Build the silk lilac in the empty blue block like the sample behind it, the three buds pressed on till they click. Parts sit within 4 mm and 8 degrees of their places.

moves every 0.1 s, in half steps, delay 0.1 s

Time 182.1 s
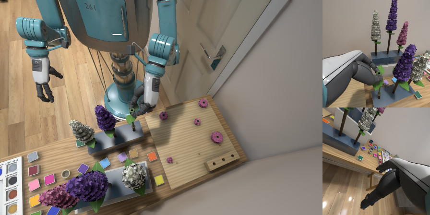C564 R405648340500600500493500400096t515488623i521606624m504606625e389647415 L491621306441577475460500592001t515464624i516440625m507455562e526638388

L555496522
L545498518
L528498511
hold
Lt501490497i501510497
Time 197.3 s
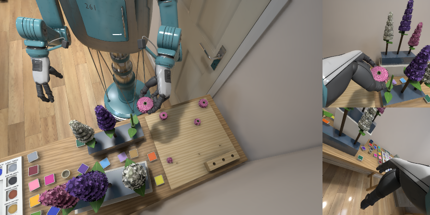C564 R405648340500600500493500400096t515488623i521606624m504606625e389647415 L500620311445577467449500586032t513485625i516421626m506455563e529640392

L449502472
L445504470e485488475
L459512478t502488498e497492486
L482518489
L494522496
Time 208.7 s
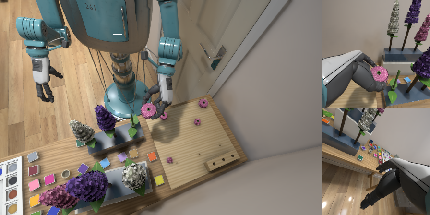C564 R405648340500600500493500400096t515488623i521606624m504606625e389647415 L503628311446577466447500585033t515486624i515421625m506456563e531642399

L488470504500504500500
L494482502
L498492500
hold
hold
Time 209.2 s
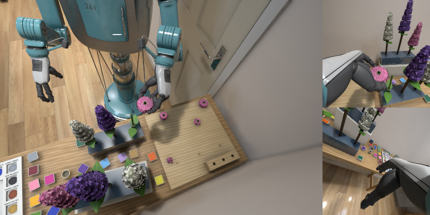C564 R405648340500600500493500400096t515488623i521606624m504606625e389647415 L500620311445577468449500586033t515486624i515421625m506456563e531640393

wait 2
L484500489
L465502481
L449502472
L445504470e479490475
L461512478e492494488
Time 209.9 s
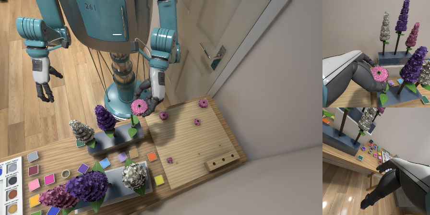C564 R405648340500600500493500400096t515488623i521606624m504606625e389647415 L494620308445577468449500586033t515486624i515421625m506456563e527639389

L480520489
L494522498
L498520500
hold
L500504500t499487499m500499499
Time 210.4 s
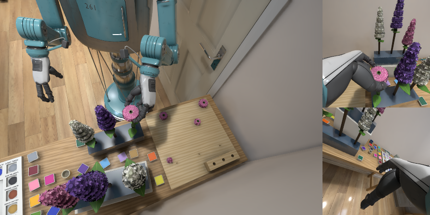C564 R405648340500600500493500400096t515488623i521606624m504606625e389647415 L489625305445577468449500586033t515486624i515421625m506456563e525639389

hold
hold
hold
L500518500
L500540500
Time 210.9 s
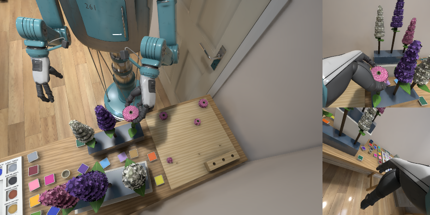C564 R405648340500600500493500400096t515488623i521606624m504606625e389647415 L489625305445577467449500586033t514486624i515421625m506455562e526640391

L500564500
L500576500
L500582500t502487498
L500576500t501490499i501509499
L500560500t500497500i500503500
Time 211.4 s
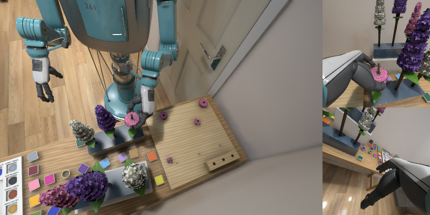C564 R405648340500600500493500400096t515488623i521606624m504606625e389647415 L489643305445577468449500586033t514486624i515421625m506455562e526644401

L500540500t499501500i500499500
L500518500t500501500i500499500
L500506500t500502500i500498500
Lt500502500i500498500
Lt500505500i500496500m500501502
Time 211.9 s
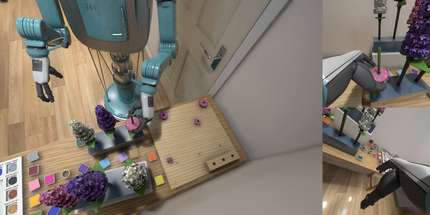C564 R405648340500600500493500400096t515488623i521606624m504606625e389647415 L489650305445577467449500586036t514488625i515418625m506455562e526645404

Lm500502506
Lt501503500m500502507
L510498506t501501500m500501507
L527494517t501500500m500500506
L553494530500496500500e541500532
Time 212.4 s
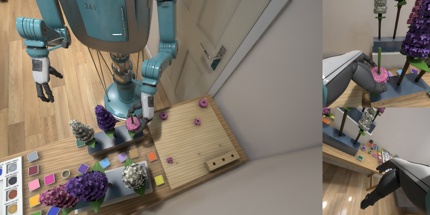C564 R405648340500600500493500400096t515488623i521606624m504606625e389647415 L489650305445577468449500586041t515492625i515415625m506457569e526645405

L576496545500488500500e548500550
L584504551502478500500i500501500m500500501
L580514551502470500500t500495500i500505500
L574520549502464498500t500499500i500502500m500500501
L572522549502460498500t500498500i500503500
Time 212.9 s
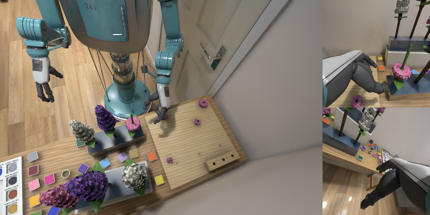C564 R405648340500600500493500400096t515488623i521606624m504606625e389647415 L507651316450577461437499578040t515491625i515416625m506457574e534646418

L570522547504460498500i500499500
L570524547504460498500
L570524547502462498500e498496552
L570522547502462498500e512492549
L570522545502460500500e500494542
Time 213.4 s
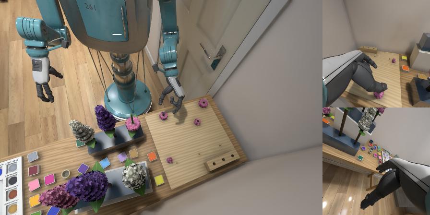C564 R405648340500600500493500400096t515488623i521606624m504606625e389647415 L527657328467578447414499552037t515489625i515417625m506457574e530647434

L570522545504460500500e501492538
L570522547504462498500e509490534
L570522547502462498500e501494530
L570524545502460498500e503494524
L568522545504460498500e509492518
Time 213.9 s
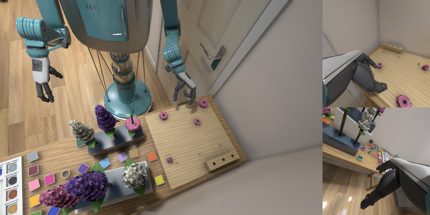C564 R405648340500600500493500400096t515488623i521606624m504606625e389647415 L546662341487580441402498519037t515489625i515417625m506457574e532645444

L570522545504462498500e503494514
L570522545502462498500e494498512
L568522543502462498500e500498508
L566522541502462498500e512496502
L561518536504466498500e510498498
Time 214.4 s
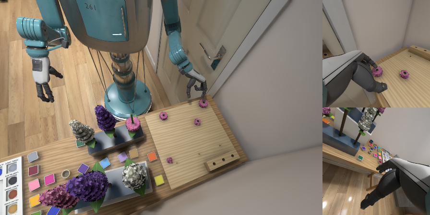C564 R405648340500600500493500400096t515488623i521606624m504606625e389647415 L567669354511581443402499480037t515489625i515417625m506457574e533643448

L545514528502474500500e502500496
L527508517502484500500e496502496
hold
hold
L500500500
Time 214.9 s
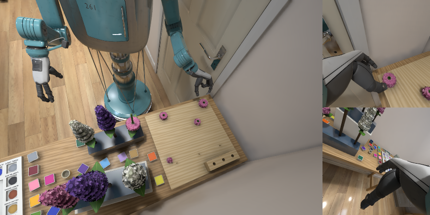C564 R405648340500600500493500400096t515488623i521606624m504606625e389647415 L575671359520582446406500465037t515489625i515417625m506457574e533643448

hold
hold
L505514486
L509528472
L511540462
L509546462
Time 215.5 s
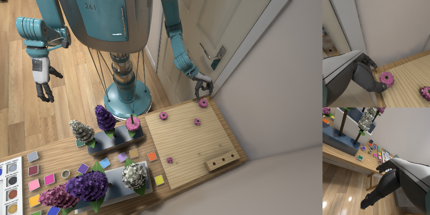C564 R405648340500600500493500400096t515488623i521606624m504606625e389647415 L577675356520582447406500465037t515489625i515417625m506457574e533644445

L507542474
L505530486t500498500i500503500e504502488
L502516494t500496500i500505500
L500508498t500496500i500505500
Lt500496500i500505500
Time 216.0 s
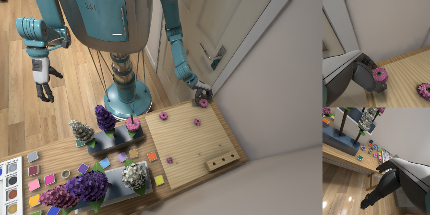C564 R405648340500600500493500400096t515488623i521606624m504606625e389647415 L578683351520582446406500465034t515487625i515420625m506457574e534646440

Lt500496500i500505500
Li500505500
Lt500498500i500502500
Lt501494499i501506499m500500498
Lt500489498i501510498m500500497
Lt500488498i501511498m500500497
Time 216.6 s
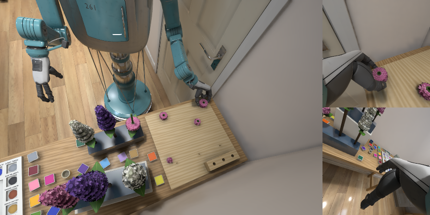C564 R405648340500600500493500400096t515488623i521606624m504606625e389647415 L578684351520582446406500465029t515484625i515424625m506457573e533646440

L502488500t500487498i501512498m500500497
L502468500m500500497
L490442496500502500500m500500497
L472424487500506500500m500500497e506500488
L451420476500512500500e505502480
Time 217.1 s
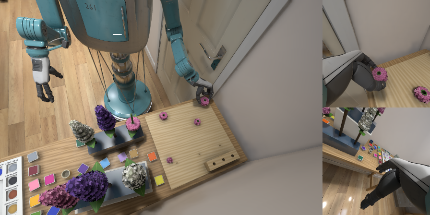C564 R405648340500600500493500400096t515488623i521606624m504606625e389647415 L576673350519582446406500466028t515484624i515425625m506457568e534645439

L429430465500518500500m500500497e499504472
L418440459500522500500e493506466
L416444457500526500500t501488498m500500497e493506462
L416444457500530500500e498504460
L416444457500534500500e500502458
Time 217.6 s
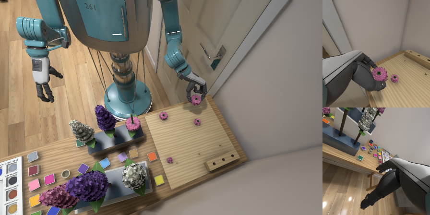C564 R405648340500600500493500400096t515488623i521606624m504606625e389647415 L557658340509582444401500484028t515483624i515425625m506456565e534646432

L418444459500538500500m500499499e502500456
L419446461500538502500e502498454
L425448463500538502500e502496452
L429452463500540500500e504494452
L433454465500540500500e504494452
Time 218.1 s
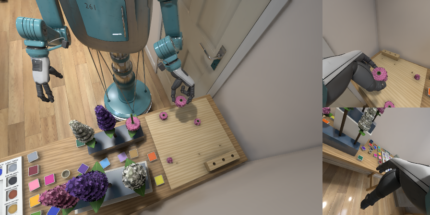C564 R405648340500600500493500400096t515488623i521606624m504606625e389647415 L536644329490582444401500517028t515483624i515425625m506456563e534646420

L437456466500540500500e504492452
L439458468498540502500e504490452
L441460470498538502500e504488454
L443462470500538502500
L447462470500540500500
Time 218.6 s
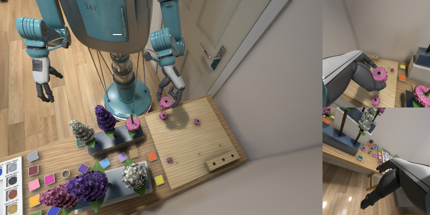C564 R405648340500600500493500400096t515488623i521606624m504606625e389647415 L519633321471582450414500550028t515483624i515425625m506456563e535644407

L449464472500540500500
L449466472500540500500
L453468472500538502500
L459470476500534502500
L465474481500528500500
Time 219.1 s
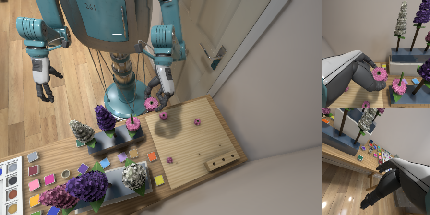C564 R405648340500600500493500400096t515488623i521606624m504606625e389647415 L505624314456582464437500577028t515483624i515425625m506456563e535639394

L471480483500524500500
L478486489500516502500
L490492496500508502500
hold
L502500500498500500500
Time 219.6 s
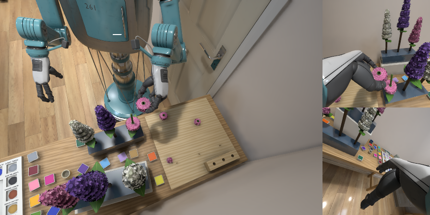C564 R405648340500600500493500400096t515488623i521606624m504606625e389647415 L499620311450582471449499586028t515483624i515425625m506456563e534636388

hold
hold
hold
L484502489
L467502481
L453504472
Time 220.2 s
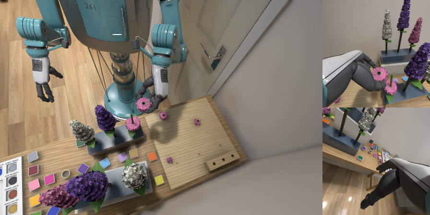C564 R405648340500600500493500400096t515488623i521606624m504606625e389647415 L499620310451582470449500586028t515483624i515425625m506456563e534636388

L451506470
L465512479
L484518491500500500500
L496522498
L500520500
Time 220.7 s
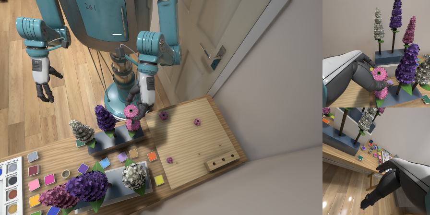C564 R405648340500600500493500400096t515488623i521606624m504606625e389647415 L489622305451582471449500586028t515483624i515425625m506456563e527635384

L500512500
hold
hold
L500522500
L500548500e511514528
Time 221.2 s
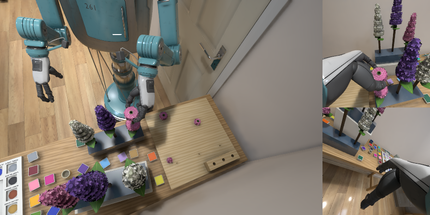C564 R405648340500600500493500400096t515488623i521606624m504606625e389647415 L489625304451582471449500586028t515483624i515425625m506456563e527637386

L500572500
L500580500t500491499i501509499
L500568500t500497500i500503500
L500546502t500501500i500499500
L500524502t500501500i500499500
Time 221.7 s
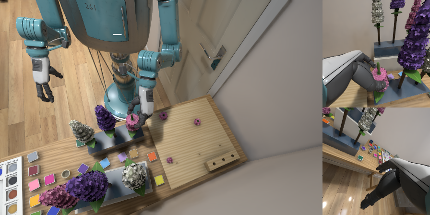C564 R405648340500600500493500400096t515488623i521606624m504606625e389647415 L489642304451582471449500586029t515484624i515424625m506456563e529642396

L500508500t500502500i500498500
Lt500502500i500498500
Lt500504500i500497500
Lt500502500i500497500m500500502
Lm500501506
Lm500500506
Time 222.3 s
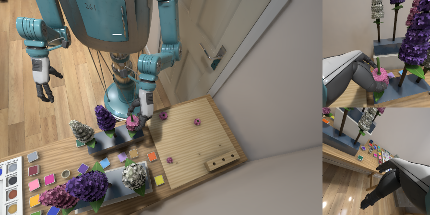C564 R405648340500600500493500400096t515488623i521606624m504606625e389647415 L489644304451582471449500586035t515488624i515420625m506456564e529642397

L512498506m500500506
L531494517t500499500i500501500m500500506
L555500536500494500500t500497500i500503500
L574516551500486500500t500493500i501507500m500500501
L578538561500478500500t500498500i500502500m500500501
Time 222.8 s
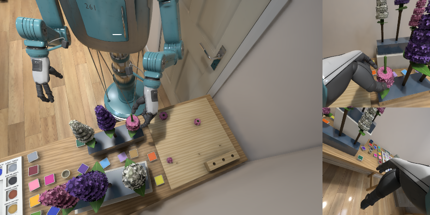C564 R405648340500600500493500400096t515488623i521606624m504606625e389647415 L495644308451582470448500585034t515487624i515420625m506456573e533642401

L574556563500470500500i500499500
L570566563500466500500e508512604
L568570563500464500500e498506602
L566570563502464500500
L566570563502464500500
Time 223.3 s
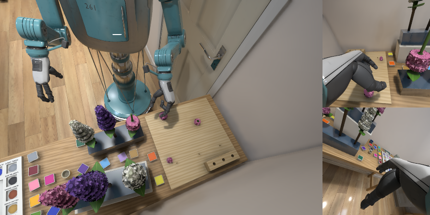C564 R405648340500600500493500400096t515488623i521606624m504606625e389647415 L515658324460582458427500569031t515485624i515422625m506456574e537646427

L556558552500468498500
L542544540500476498500
L525528523500486500500
hold
hold
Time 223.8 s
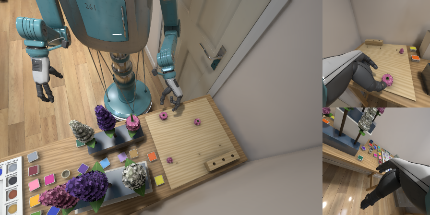C564 R405648340500600500493500400096t515488623i521606624m504606625e389647415 L528671336471582450413500549031t515485624i515422625m506456574e532645444

hold
hold
L492514488
L487528477
L481540469e493508472
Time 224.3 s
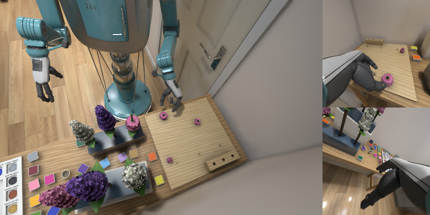C564 R405648340500600500493500400096t515488623i521606624m504606625e389647415 L527673335472582450413500549031t515485624i515422625m506456574e531645444

L481546469e499506468
L487540477e503502476
L494530488t500497500i500503500e507500486
L498518494t500495500i500505500e506500492
Li500505500
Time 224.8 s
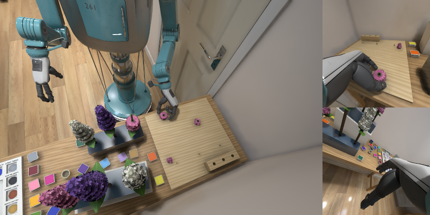C564 R405648340500600500493500400096t515488623i521606624m504606625e389647415 L524683329472582450413500549029t515484624i515423625m506456574e530647437

L500502500t500496500i500505500
Lt500496500i500505500
Lt500496500i500505500
Lt500498500i500503500
Lt500494499i501507499m500500498
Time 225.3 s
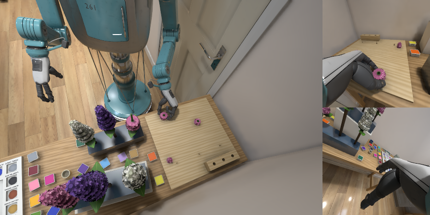C564 R405648340500600500493500400096t515488623i521606624m504606625e389647415 L524684329472582450413500549023t515480625i515428626m506456574e531647437

Lt500489498i501511498m500500497
Li501511497m500500497
L500488500t501487497i502513497m500500497
L500468500m500500497
L496442496m500500497
L488418490500502500500m500500497
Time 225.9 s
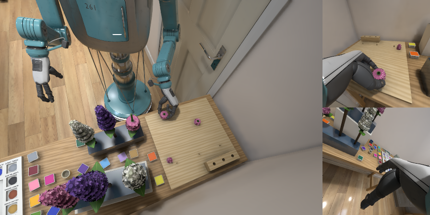C564 R405648340500600500493500400096t515488623i521606624m504606625e389647415 L523677329472582450413500549021t515479624i516430625m507456569e531647437

L475404481500508500500e510502456
L463402473500512500500t501487498m500500497e510500438
L457404468500516500500
L455406464500520500500m500500497
L453406464500526500500
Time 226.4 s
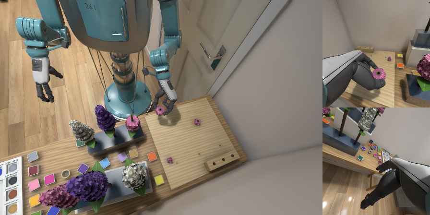C564 R405648340500600500493500400096t515488623i521606624m504606625e389647415 L516655323467582453418500557021t515479624i516430625m507456565e533647425

L455404464500528500500
L455406464500532500500m500499499
L455406464500534500500e506468400
L459416466500532500500
L469430473500528502500
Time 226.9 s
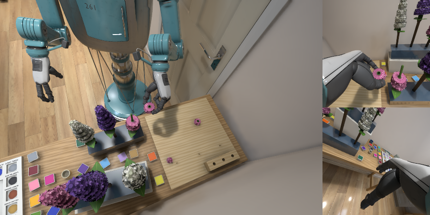C564 R405648340500600500493500400096t515488623i521606624m504606625e389647415 L503630314456582463436500577021t515479624i516430625m507455563e533642401

L477450481500522502500
L484466487500516500500
L490480494500510500500
hold
hold
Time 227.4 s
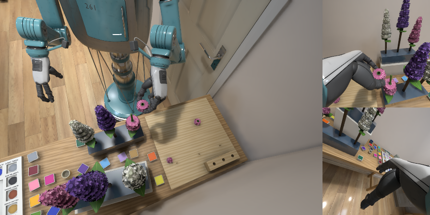C564 R405648340500600500493500400096t515488623i521606624m504606625e389647415 L498620310451582471449500586022t515479624i516430625m507455563e533636388

hold
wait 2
L484500491
L469502483
L457504474
L455508474
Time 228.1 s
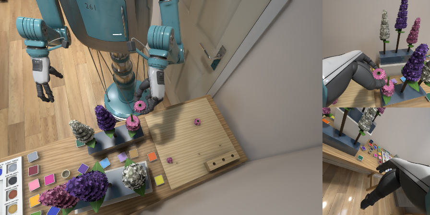C564 R405648340500600500493500400096t515488623i521606624m504606625e389647415 L494620308450582471449500586022t515479624i516430625m507455563e529635385

L469514483
L486518491
L496520498
L500518500
L500512500t502487497i500512497
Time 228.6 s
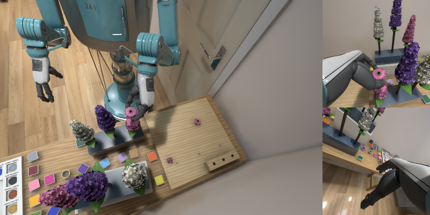C564 R405648340500600500493500400096t515488623i521606624m504606625e389647415 L489624304450582471449500586022t515479624i516430625m507455563e527636385

hold
hold
hold
L500516500
L500534500
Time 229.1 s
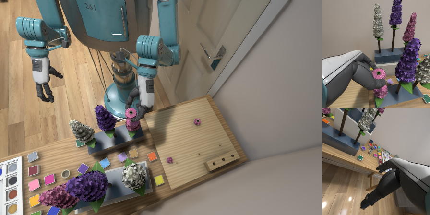C564 R405648340500600500493500400096t515488623i521606624m504606625e389647415 L489625304450582471449500586021t517479624i514429625m507455563e527637386

L500550502
L500554502t500490498i502509498
L500546500t500497500i501503500
L502532500t500501500i500499500
L500516500t500501500
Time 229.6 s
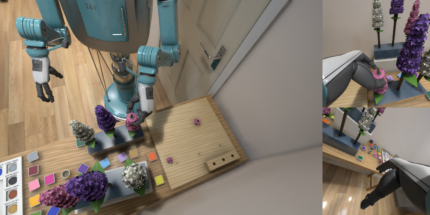C564 R405648340500600500493500400096t515488623i521606624m504606625e389647415 L489636304450582471449500586022t517479624i515429625m507455563e527640393

L500506500t500502500i499498500
Lt500502500i500498500
Lt500504500i500496500
Lt500502500m500501502
Lt499501500m500501506
